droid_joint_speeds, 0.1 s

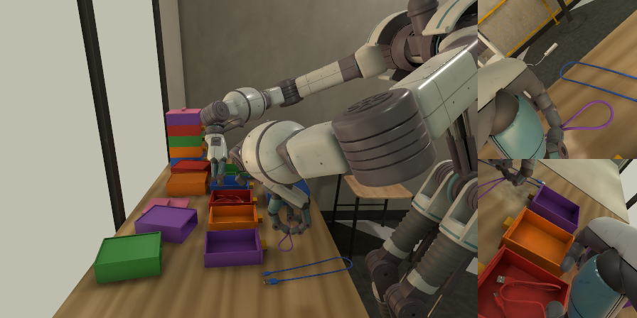R joints 83 40 -76 92 95 -60 -46, 687 -56 95, -2 0 -100, 2 100 0, 29, tips 24 24 133, 25 92 135, 9 54 93. L joints 90 44 -98 107 99 -98 -129, 476 192 39, -3 0 -100, 97 -24 -3, 0, tips 24 -45 134, 28 -65 135, 9 -55 81. Torso joints 499. Base. Camera 591 970 509, 3 -95 -31, -100 -2 -3

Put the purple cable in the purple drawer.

[0.00, 0.00, 0.00, 0.01, 0.00, 0.00, 0.00, 0.76, 0.000, 0.000, 0.000, 0.000, 0.000, 0.000, 0.000, 0.000, 0.000, 0.01, 0.01, 0.01, 0.02, 0.02, -0.02, 0.01, 1.00, 0.000, 0.000, 0.000, 0.000, 0.000, 0.000, 0.000, 0.000, 0.000, 0.000, 0.000, 0.000, 0.00]
